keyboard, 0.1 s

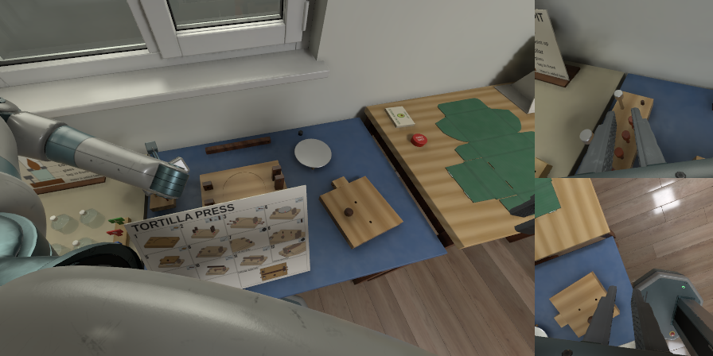R 469 391 161, 0 100 0, -27 0 -96, 23. L -359 621 428, -51 65 56, 75 2 66, 24. Base. Head 16 57. Camera 740, 0 84 54, 100 0 0

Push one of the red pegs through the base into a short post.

-
